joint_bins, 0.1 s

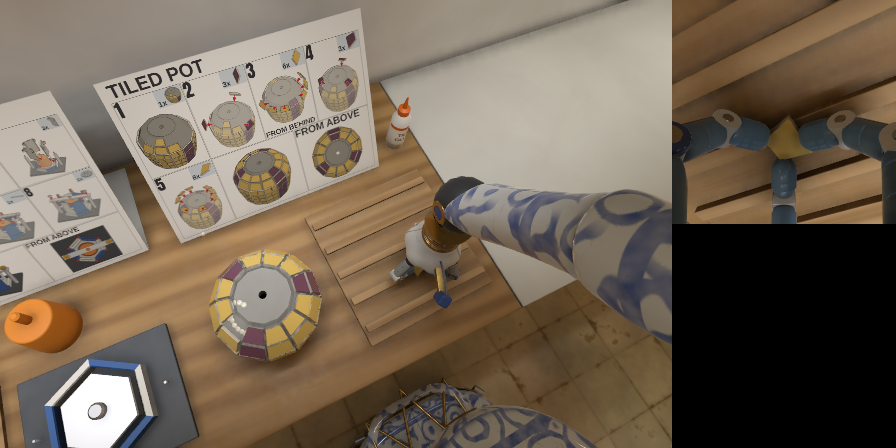R joints -2 31 -7 114 5 35 -44, 478 -29 16, 0 -1 -100, 81 59 -1, 23, tips 0 -20 133, 17 10 133, -16 9 134. Torso joints 483. Base. Camera 357 241 713, 34 -22 -91, -44 -90 5

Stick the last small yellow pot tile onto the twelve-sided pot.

128 128 128 128 128 128 128 14 128 130 127 126 126 126 130 127 127 128 128 128 128
